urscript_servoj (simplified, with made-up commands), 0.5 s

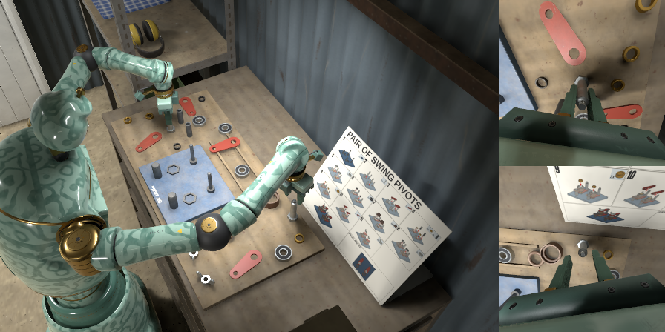R joints 110 27 -82 51 -132 117 -35, 685 -255 129, 13 5 -99, 34 -94 0, 38. L joints 113 60 -93 113 134 -114 71, 477 285 73, 0 0 -100, 34 94 0, 19. Torso joints 226. Base. Camera 207 -960 1233, 28 59 -75, 90 -44 -1
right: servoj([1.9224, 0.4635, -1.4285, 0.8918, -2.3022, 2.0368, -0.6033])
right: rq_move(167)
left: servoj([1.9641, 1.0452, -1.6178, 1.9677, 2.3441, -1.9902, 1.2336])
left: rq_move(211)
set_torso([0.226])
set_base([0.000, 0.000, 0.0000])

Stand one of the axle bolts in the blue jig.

right: servoj([1.9218, 0.4647, -1.4282, 0.8926, -2.3019, 2.0364, -0.6036])
left: servoj([2.0049, 1.0105, -1.6071, 1.9805, 2.4104, -2.0334, 1.2069])
left: rq_move(255)
